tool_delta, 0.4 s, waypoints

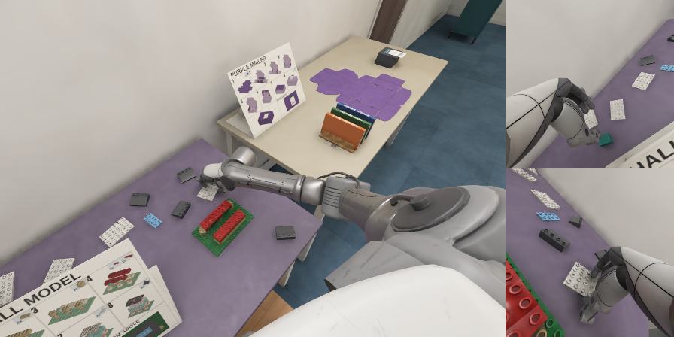R -159 769 563, -9 100 3, -94 -10 33, 26, tips 15 21 122, 17 80 123, 6 47 80, -11 43 71. L -577 529 125, 2 100 -1, 53 -2 -84, 42, tips 14 -22 134, 26 -80 135, 7 -80 135, -11 -44 72. Base. Camera 779, 0 75 66, 100 0 0

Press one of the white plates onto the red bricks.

R500499504501500500500t500501499i500499500m500500500r500500500 L500500500500500500501t500500500i500500500m500500500r499500500 B500500500
